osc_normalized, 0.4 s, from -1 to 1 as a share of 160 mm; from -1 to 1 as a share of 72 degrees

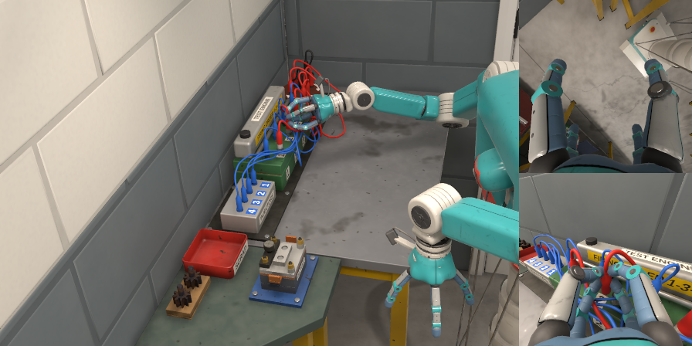R 587 -422 959, 96 25 -13, 9 -71 -70, 13, tips 0 -10 122, 12 0 122, 0 17 122, -15 0 122. L 328 346 984, -1 -1 -100, -1 -100 1, 126, tips 0 73 123, 73 0 123, 0 -73 123, -73 0 123. Base. Camera 528 1243 1881, 8 -83 -55, -100 -4 -9

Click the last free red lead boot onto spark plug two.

[-0.062, -0.026, -0.078, 0.000, 0.000, 0.000, 1.00, 0.000, 0.000, 0.000, 0.000, 0.000, 0.000, 0.000, 0.000, 0.000, 0.000, 0.000, 0.000, 0.000, 0.000, 0.000, 0.000, 0.000, 0.000, -1.00, 0.000, 0.000, 0.000, 0.000, 0.000, 0.000, 0.000, 0.000, 0.000, 0.000, 0.000, 0.000, 0.000, 0.000, 0.000]
